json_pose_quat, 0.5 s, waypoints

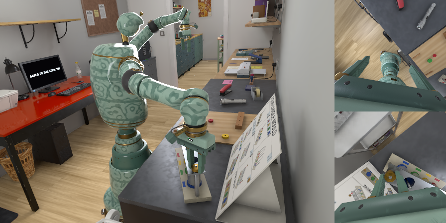R 190 -807 133, -1 0 -100, -51 86 1, 29. L 474 111 368, 0 0 -100, 0 -100 0, 110. Base. Camera -3 -1360 569, 19 90 -38, 97 -24 -8
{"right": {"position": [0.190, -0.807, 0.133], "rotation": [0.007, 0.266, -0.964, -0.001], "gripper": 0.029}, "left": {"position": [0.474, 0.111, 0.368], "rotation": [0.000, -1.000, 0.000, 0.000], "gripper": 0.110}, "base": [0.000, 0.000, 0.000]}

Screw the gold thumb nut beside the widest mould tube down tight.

{"right": {"position": [0.190, -0.808, 0.134], "rotation": [0.008, 0.261, -0.965, -0.002], "gripper": 0.040}, "left": {"position": [0.474, 0.110, 0.368]}}
